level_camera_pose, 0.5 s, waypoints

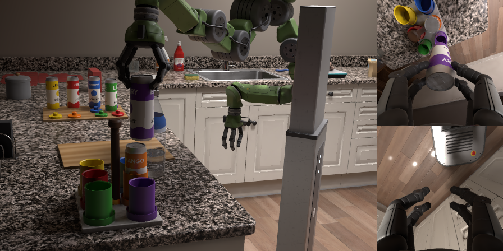R 223 662 2111, 0 100 1, -51 0 -86, 40, tips 18 -28 147, 18 28 146, -18 28 146, -18 -28 146. L -105 208 1133, -3 97 -22, 99 0 -16, 39, tips 19 28 146, 18 -28 146, -18 -28 146, -18 29 146. Base. Camera 1471, 1 26 96, 100 -3 0
R556666778500600501449500414040t500500500i500500500m500500500r500500500 L474552533497597478599500484039t500500500i500500500m500500500r500500500 B500500500

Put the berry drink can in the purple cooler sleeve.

R556666778500600500449500414040 L474587532497598479599500486024t499484495i503526491m503526491r503473491
